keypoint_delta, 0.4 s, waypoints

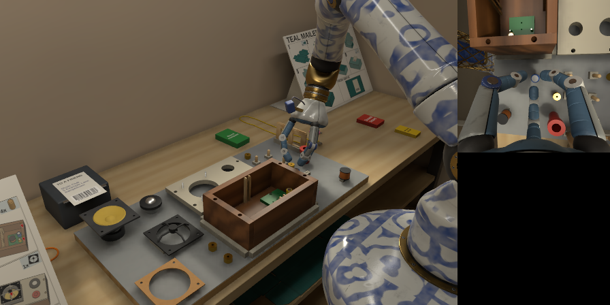R 170 497 854, -26 88 -39, -25 33 91, 26, tips 0 -21 146, 18 10 147, -18 10 146. Base. Camera 584, 0 49 87, 100 0 0

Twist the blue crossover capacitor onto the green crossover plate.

R501528500500499496497502504t500500500i500500500m500500500 B500500500
